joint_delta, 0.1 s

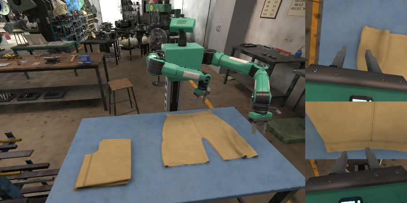R joints 102 7 -106 111 92 -73 92, 431 73 929, 6 0 -100, 18 -98 1, 45. L joints 84 41 -89 77 -106 71 39, 770 301 921, 34 1 -94, 1 -100 0, 47. Torso joints 615. Base. Camera 1361 -388 1564, -84 8 -54, 11 99 -1

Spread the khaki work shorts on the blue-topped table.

R484444496452505509538500 L489467499446498482483500 B500500500
